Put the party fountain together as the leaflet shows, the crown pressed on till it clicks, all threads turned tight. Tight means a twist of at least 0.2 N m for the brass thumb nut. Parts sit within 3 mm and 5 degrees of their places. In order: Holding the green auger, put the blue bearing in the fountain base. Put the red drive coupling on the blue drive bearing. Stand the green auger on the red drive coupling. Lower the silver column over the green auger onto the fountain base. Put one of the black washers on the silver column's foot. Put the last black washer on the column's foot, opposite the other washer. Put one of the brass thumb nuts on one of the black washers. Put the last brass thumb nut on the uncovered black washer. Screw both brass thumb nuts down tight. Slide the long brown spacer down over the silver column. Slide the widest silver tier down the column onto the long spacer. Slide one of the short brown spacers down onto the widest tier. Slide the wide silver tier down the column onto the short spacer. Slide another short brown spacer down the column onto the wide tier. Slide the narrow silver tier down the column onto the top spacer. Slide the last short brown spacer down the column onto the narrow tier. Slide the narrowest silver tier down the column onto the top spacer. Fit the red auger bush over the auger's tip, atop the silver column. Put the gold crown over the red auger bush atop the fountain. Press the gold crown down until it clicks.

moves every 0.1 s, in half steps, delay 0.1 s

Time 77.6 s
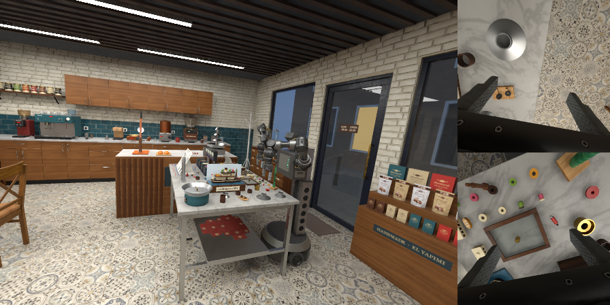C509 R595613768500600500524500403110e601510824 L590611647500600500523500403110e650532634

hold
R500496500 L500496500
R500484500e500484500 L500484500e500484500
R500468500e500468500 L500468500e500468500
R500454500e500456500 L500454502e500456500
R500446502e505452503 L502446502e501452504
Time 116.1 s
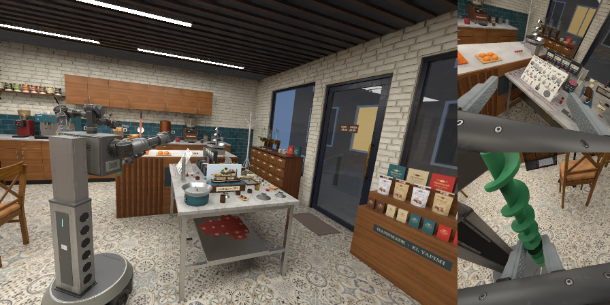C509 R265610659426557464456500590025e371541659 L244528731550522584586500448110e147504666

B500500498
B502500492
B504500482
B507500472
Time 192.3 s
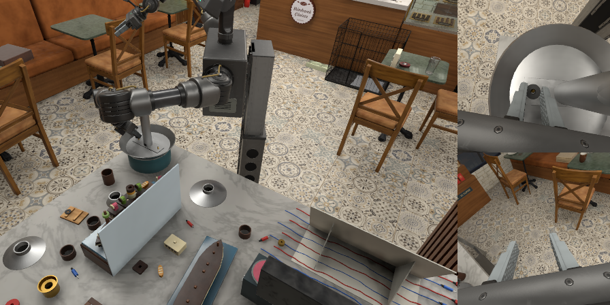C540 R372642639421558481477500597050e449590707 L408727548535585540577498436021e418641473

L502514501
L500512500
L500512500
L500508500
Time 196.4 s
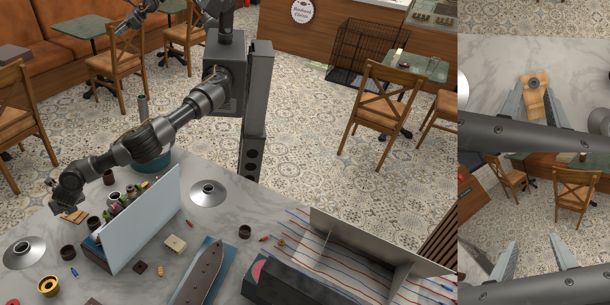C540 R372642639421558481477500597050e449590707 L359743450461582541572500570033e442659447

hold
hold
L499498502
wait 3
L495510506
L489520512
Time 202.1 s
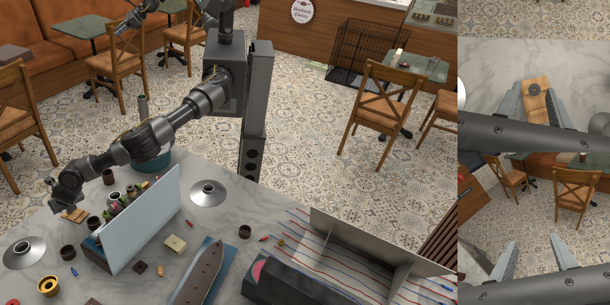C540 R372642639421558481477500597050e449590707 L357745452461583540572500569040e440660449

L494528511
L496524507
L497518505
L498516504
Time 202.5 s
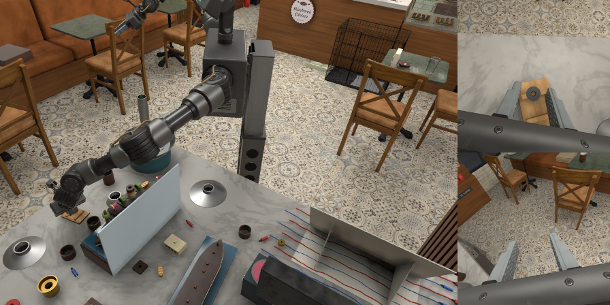C540 R372642639421558481477500597050e449590707 L356751455461583540572500569040e439664451

hold
hold
hold
L500500500500500500478
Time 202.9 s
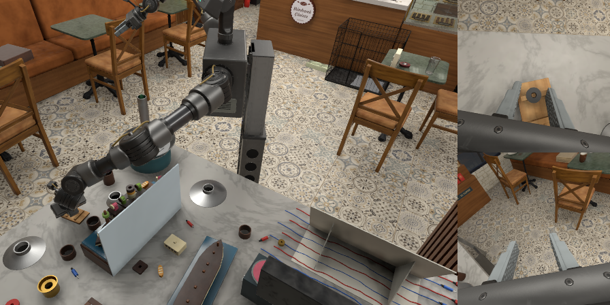C540 R372642639421558481477500597050e449590707 L356753455461583540572500570040e438666452

hold
hold
L501500498
hold
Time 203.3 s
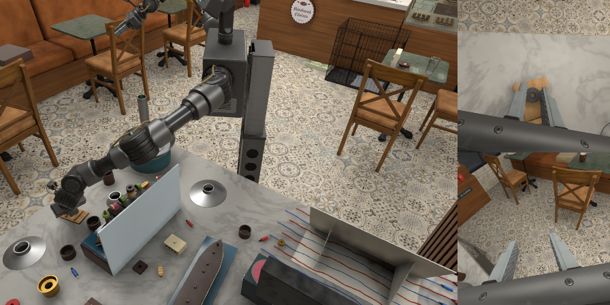C540 R372642639421558481477500597050e449590707 L356753455461583540572500570022e438666452

hold
L500502500500500500495
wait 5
L500484500
L504466502
L517446516500506500500
L536440535500516500500
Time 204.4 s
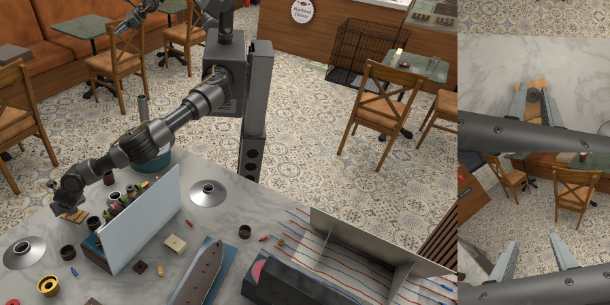C540 R372642639421558481477500597050e449590707 L356750455461583540572500570021e439663450

L557440559503528499500
L576448578503536499500
L586452590501540498500
L588452591501540498500
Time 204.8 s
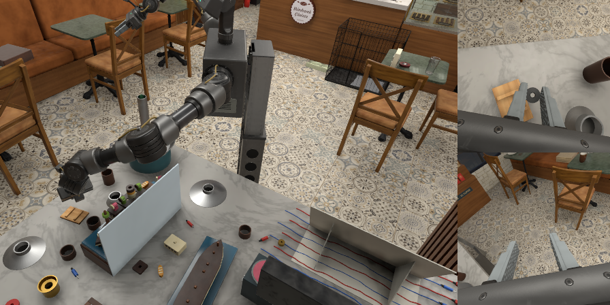C540 R372642639421558481477500597050e449590707 L366738465467582546582500557021e448654443

L588452591503540499500
L588452591503542499500e530468486
L588454591501542498500e521474491
L589458589501542498500e515480492
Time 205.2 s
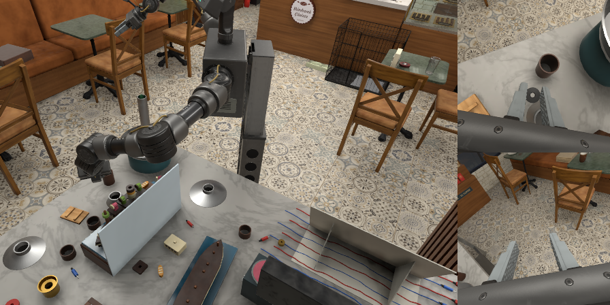C540 R372642639421558481477500597050e449590707 L384729484481582553595501532021e457648438

L590462590501542498500e510488498
L591466593503542499500e503486504
L592476596503542499500
L593486594501542498500
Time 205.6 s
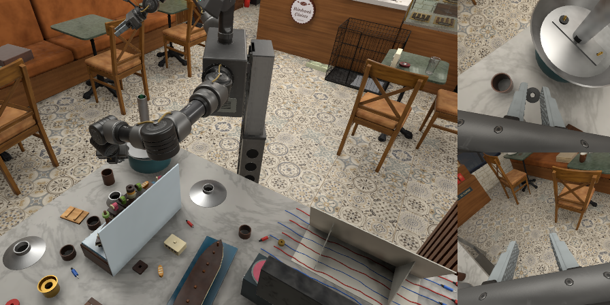C540 R372642639421558481477500597050e449589707 L402721502497583556600501504021e459645437

L593498594501542498500
L591506593502540496500
L585514588502538496500
L575514577501534498500e445502528
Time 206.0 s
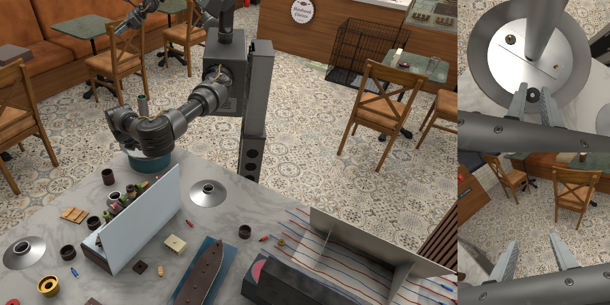C540 R372642639421558481477500597050e449589707 L421720520514582555597500475021e454644439

L556512557500524500500e457500527
L535508536500516500500
L518514518
L506522505
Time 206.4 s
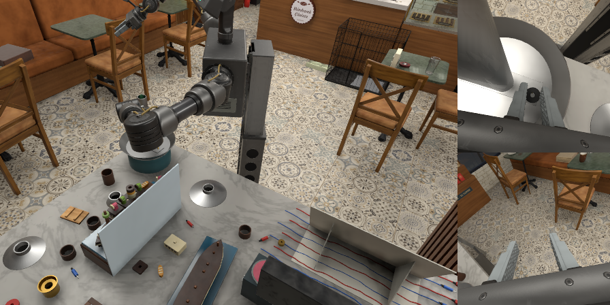C540 R372642639421558481477500597050e449590707 L433722533524582551591500458021e445645445

L503526499
L501522498
L500514500
hold
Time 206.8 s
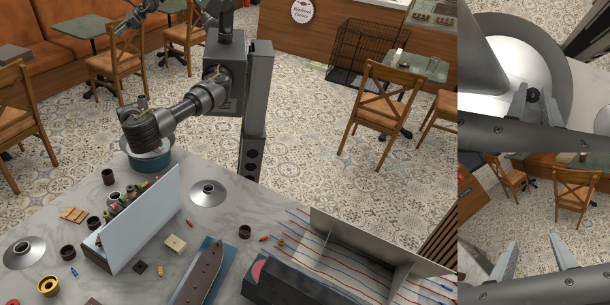C540 R372642639421558481477500597050e449590707 L434727533525582551590499457021e444647446

hold
hold
L500504500
L499510502
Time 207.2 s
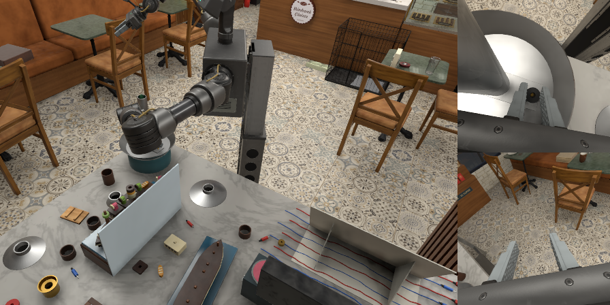C540 R372642639421558481477500597050e449590707 L434728533525582551590499457021e443648446

L499512502
L500512500
L500512500
L500512500
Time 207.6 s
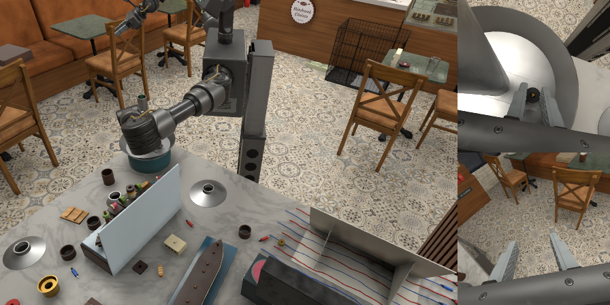C540 R372642639421558481477500597050e449590707 L434730534525582551590499457021e443649446

hold
hold
hold
L500500500500498500512
hold
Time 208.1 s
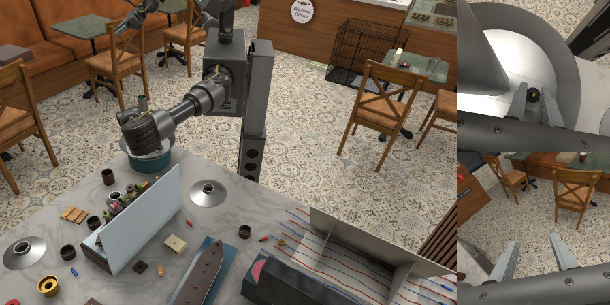C540 R372642639421558481477500597050e449590707 L434731534525582551590499457021e443650446

hold
hold
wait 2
L501494498
L498480495
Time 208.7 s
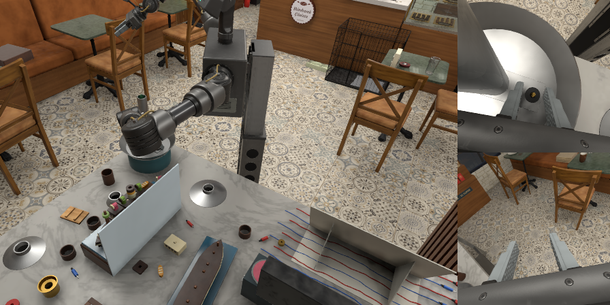C540 R372642639421558481477500597050e449590707 L434731534524582551591499458033e443650446

L497462492
L495448488
L499436477
L504426462501502498500e544460476
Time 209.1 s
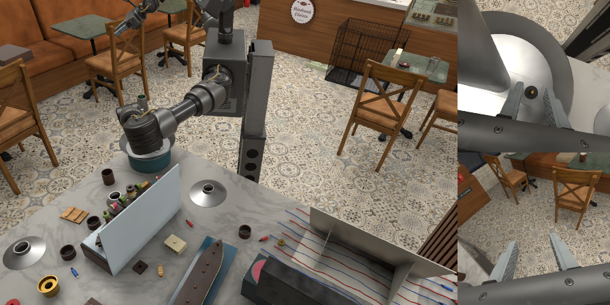C540 R372642639421558481477500597050e449590707 L433725532524582551591500458033e445647444

L511418449e560458464
L513412441e569464464
L514412439e569470471
L514420447
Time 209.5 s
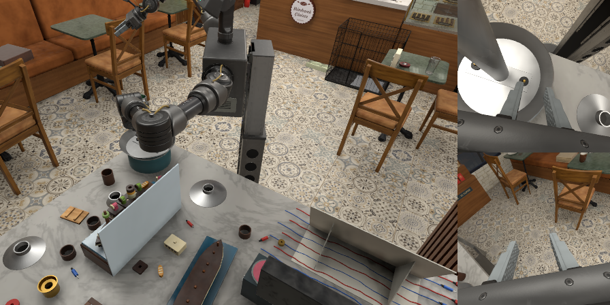C540 R372642639421558481477500597050e449589707 L435708522525582552590500457033e457639438

L511438461
L508458472
L504476484
L501490494500500500500
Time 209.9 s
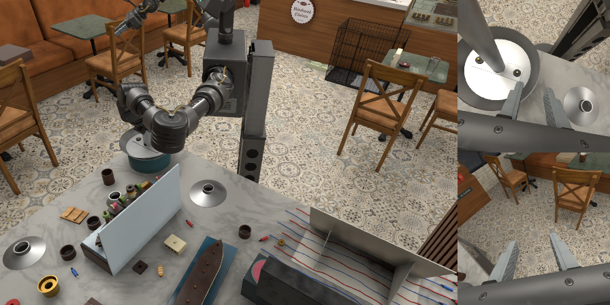C540 R372642639421558481477500597050e449590707 L437695513525582552590499457033e467636434

hold
hold
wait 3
L500502500
hold
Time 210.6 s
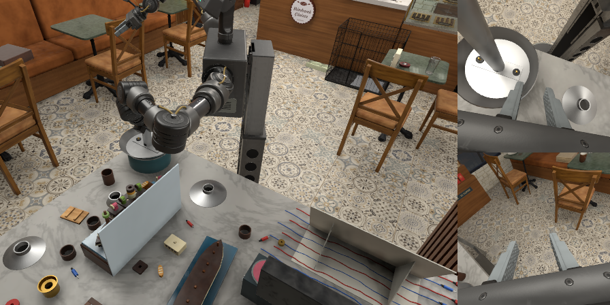C540 R372642639421558481477500597050e449590707 L437694513525582552590499457033e468636434

hold
hold
B499500502
B496500510
B492500521
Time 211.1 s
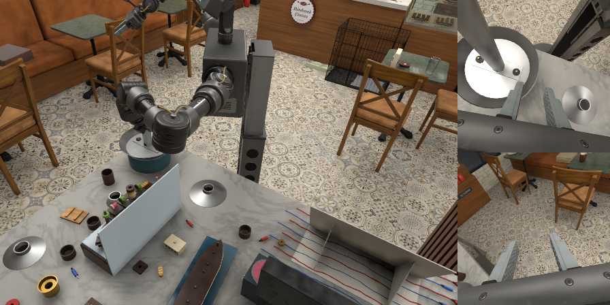C540 R372642639421558481477500597050e449590707 L437694513525582552590499457033e468636434

R504498497 B487500534
L506498497 B482499544
R505496496 B478499554
R504498497 L505500498 B476499562
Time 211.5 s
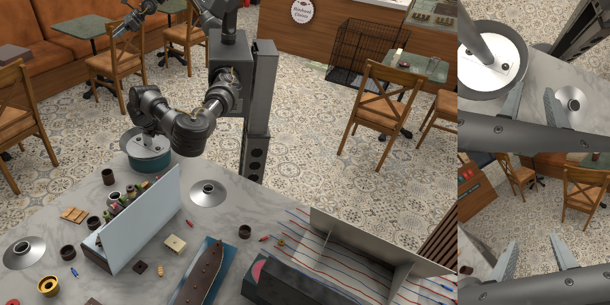C540 R372643626423558474468500595050e444590701 L449694506521582553594499465033e486636430

R501498498 L503500499 B473498568
B470498575
L502500501500498500500 B468498578
R504498500 B468498581
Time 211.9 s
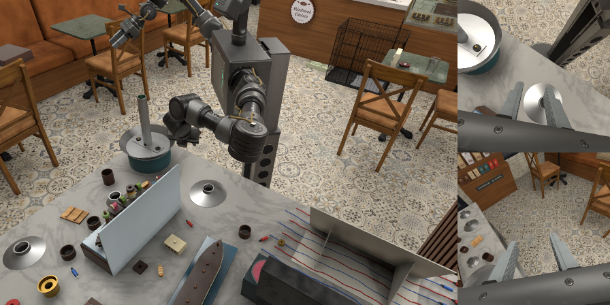C540 R379642597429558460450500587050e434590685 L478694495510582557599499484033e529636428

L504498502 B468497582
B468497581
B468498577
B470498572
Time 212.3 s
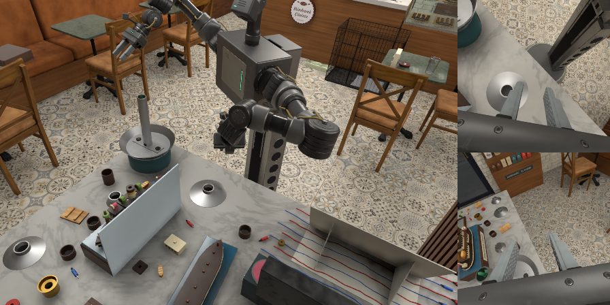C540 R395642565441558444431500572050e427590664 L515694490495582557600499509033e581636437

B472498568
B475498563
B479499553
R497502501 B483499542
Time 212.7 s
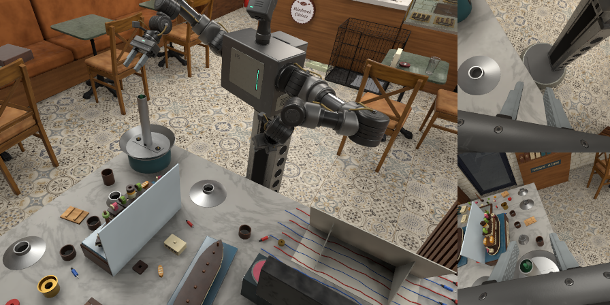C540 R414642543453558433418500557050e425590645 L547694493484582555596499529033e622636454

R495502502 L496500500 B487499532
R494502503 B491499522
L496500500 B496499511
R496502503 L496500500500502500500 B500499507
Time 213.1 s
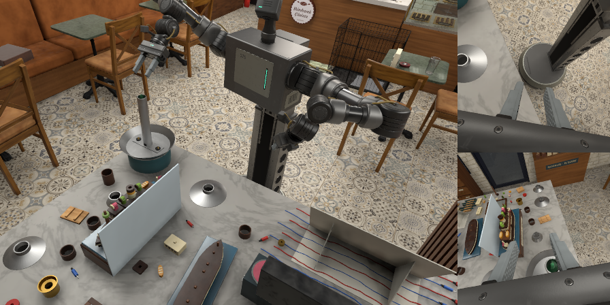C540 R424642533460558429413500549050e426590636 L562694496478582553592500539033e640636466

B504500514
B507500528
R503500495 B510500542
R505498494 L505502496 B512500553
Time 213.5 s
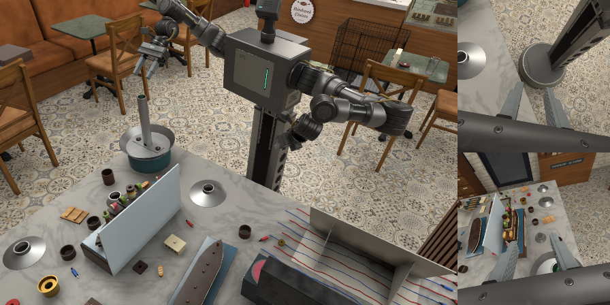C540 R426642527463558427411500545050e424590630 L565694496477582552591499542033e645636468

B514500563
R502500496 L503500499 B516501570
B518501576
B519501580
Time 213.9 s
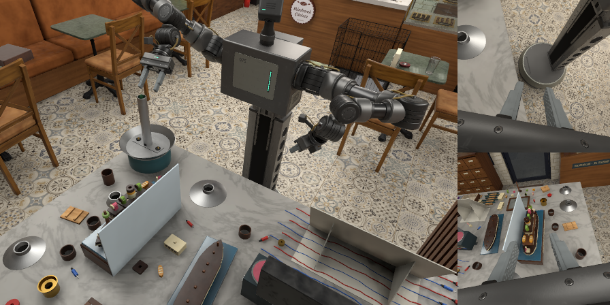C540 R438642501476558422404500529050e418590602 L580694494468582548583499556033e663636480

B519501581
B519501582
B518501580
B517501576
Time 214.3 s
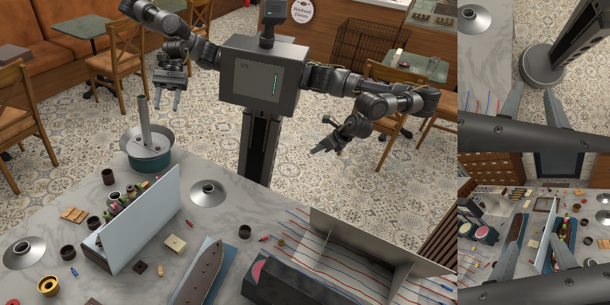C540 R460642469494558419400500507050e418590564 L600694495458582539568499573033e684636500

L501500503 B516501569
B514501560
B512501549
R496498503 L497500501 B509500538
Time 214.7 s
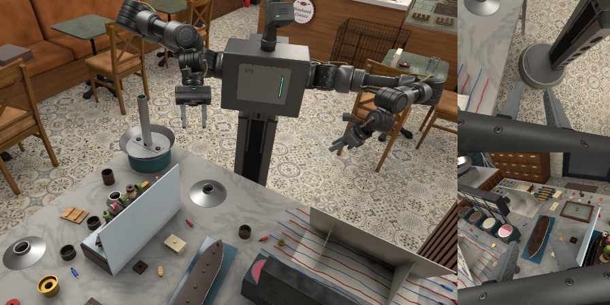C540 R486642447510558419401500487050e425590532 L618694500451582530552500585033e699636522

B506500524
R495498504 L497498501 B503500511
R495500504 L497498501
hold
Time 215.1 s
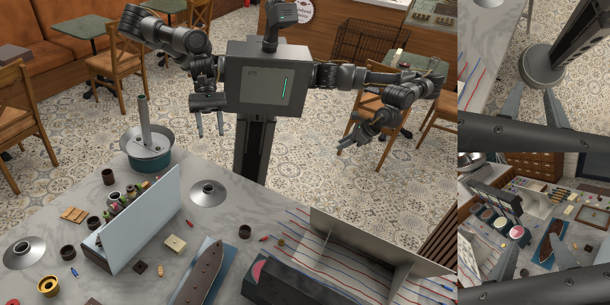C540 R497642440517558420402500479050e430590519 L624694503449582526545500589033e703636532

R497500501
hold
hold
hold
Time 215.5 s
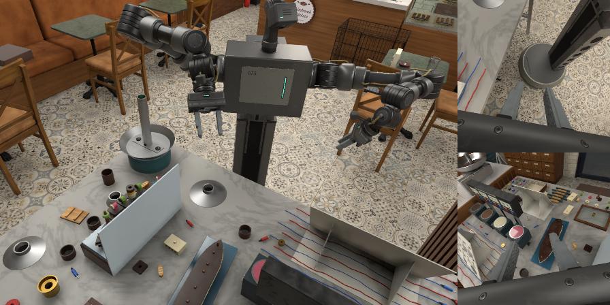C540 R496642440517558420402500479050e429590519 L624694503449582526545500589033e703636531

hold
R507514499500498500490
R520532497502496501500
R538558493506492501500
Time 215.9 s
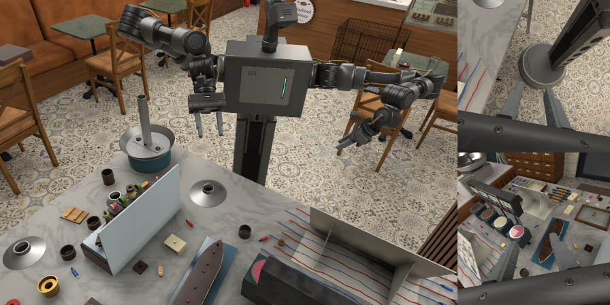C540 R497644440518558420402500478050e429590519 L624694503449582526545500589033e703636531

R553578489508490502500
R565596489508488502500e544530433
R571606490508488502500e551538428
R571606490508486502500e551548428
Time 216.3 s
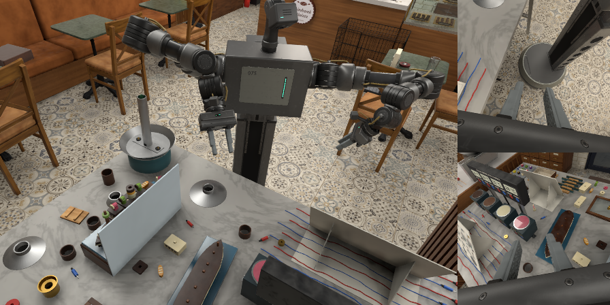C540 R508661438522562425404500471040e436595508 L624694502449582526545500589033e703636531

R571608490508486502500e551558428
R571608490508486502500e552564430
R571610490508486502500e554570436
R571608490507486504500
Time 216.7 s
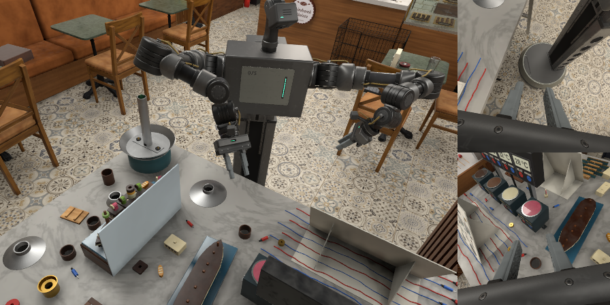C540 R523683436528567431407500463040e447606493 L624694502449582526545500589033e703636531

R571608490507486504500
R569606489507486504500
R568608491510486503500e557576460
R568606491507486504500
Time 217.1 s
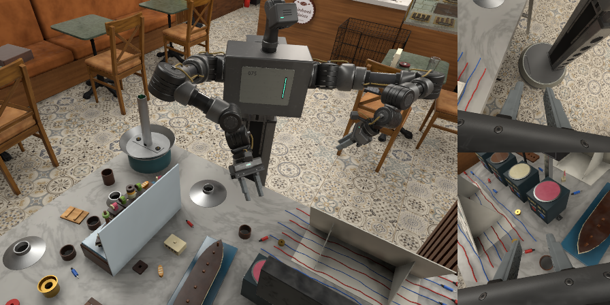C540 R537705433532572438411500454040e458622482 L624694502449582526545500589033e703636531

R569606489507486504500
R571608490507486504500
R569604489507486504500
R564598490507488504500e571568490
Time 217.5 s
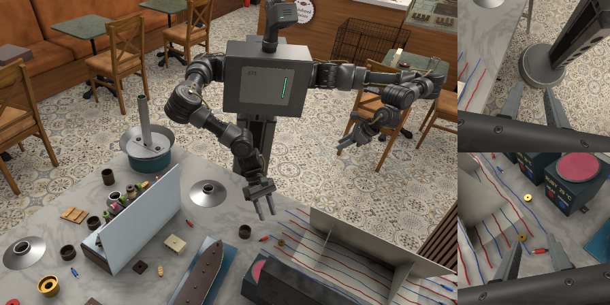C540 R551727431536576446416500445040e471638476 L624694502449582526545500589033e703636531

R555586490505490503500e564560495 Le500500500
R540560492503492504500e544548498
R525538495503494504500e527534501
R510518498e513514500
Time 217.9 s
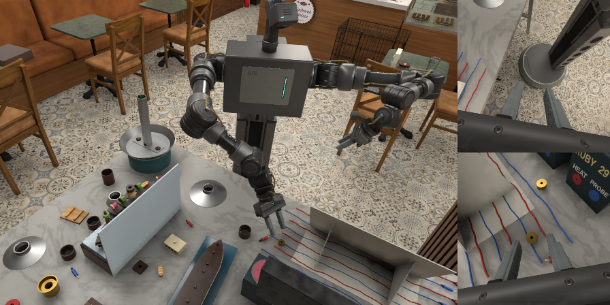C540 R562743429537579451420500440040e484652474 L624694502449582526545500589033e703636531

Re503502499
hold
hold
hold
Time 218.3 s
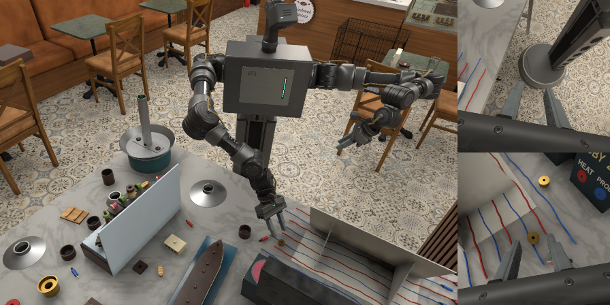C540 R563745430537579452421500439040e486654474 L624694502449582526545500589033e703636531

R506512492
R514526487
R519540485
R518544487
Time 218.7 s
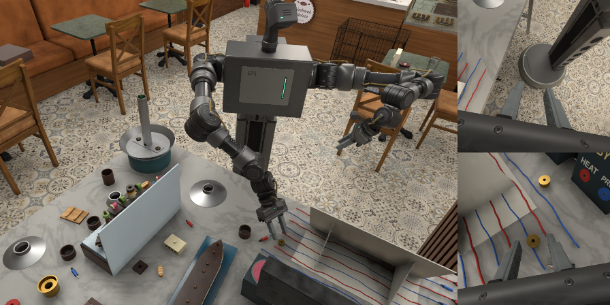C540 R564748428537579452421500439040e488656475 L624694502449582526545500589033e703636531

R511540488
R505530494
R502516496
hold
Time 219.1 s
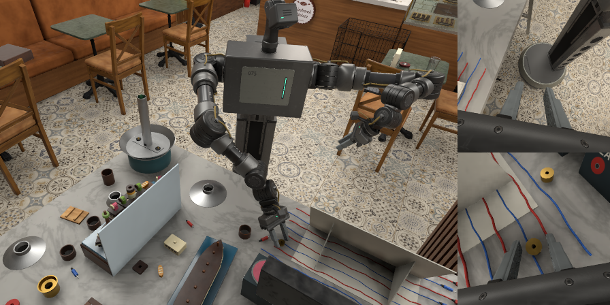C540 R567756426537579452421500439040e492663476 L624694502449582526545500589033e703636531

R500500500
R500500500500500500475
hold
R500500500
hold
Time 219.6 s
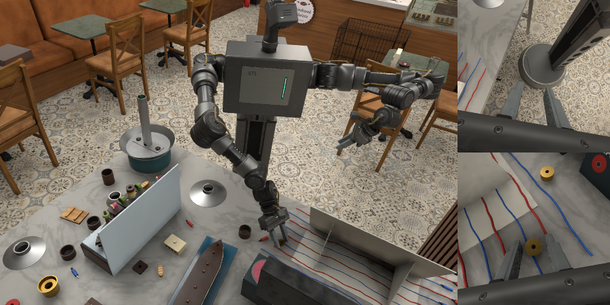C540 R567756426537579452421500439030e493663476 L624694502449582526545500589033e703636531

hold
hold
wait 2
R499484502 L489506487500490500500
R496466503 L475514471501478503500
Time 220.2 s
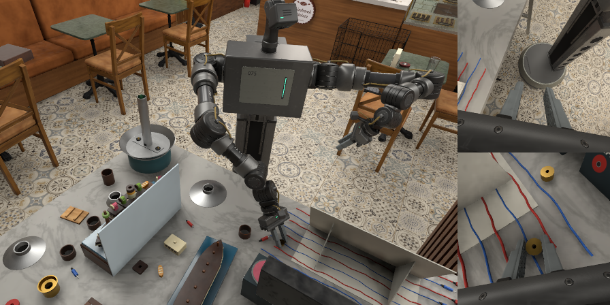C540 R567756426537579452421500439024e493663476 L624694502449582526545500589033e703636531

R479448509 L453524448501460503500
R457444522e447444493 L435534430500446504500
R426446538e417440495 L419542413500432504500
R405456552e402446503 L415546404501426507500
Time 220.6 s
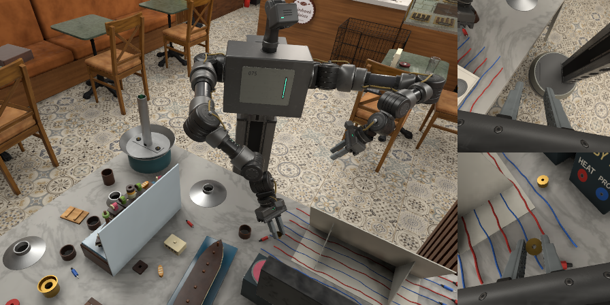C540 R561746429537579451421500439024e487656475 L613700491442581510516500599033e702638527

R392462559e388454511 L413546398498422508500
R392464559e389458518 L413546398496420507500
R395462558e392460525 L416546402495420506500
R395464558e384472536 L418548403495418506507
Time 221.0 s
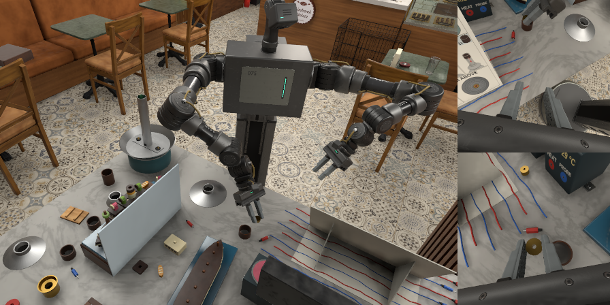C540 R540738440537579451421500439024e465646476 L596710471441578478464499593033e694642513

R401466554e387480543 L418548403495414506500
R412472547e403480544 L420550404493414505500
R437478535 L424550404492416503500
R458488523e449498528 L429548402490418502500
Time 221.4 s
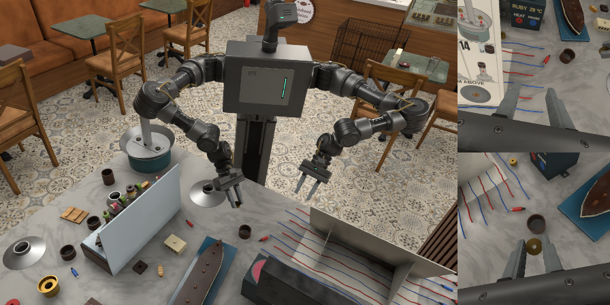C540 R521731451537579451421500439024e444641484 L580720451461575446418499558040e672646488

R481492510 L434548398490418502500
L441548397490420502500
R500500500 L454546399491424500500e295530478
L465544403492428498500e318536495
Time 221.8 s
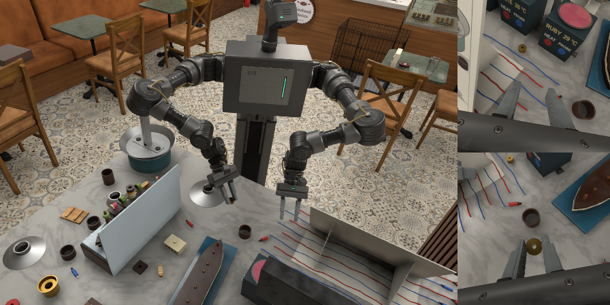C540 R517730453537579452421500439024e437640487 L567730431495572430400499506040e629648470

L483538408493436496500e353544509
L501536412496446498500e391552518
L516534414498454499500e415552521
L537532413500462500500e438546519
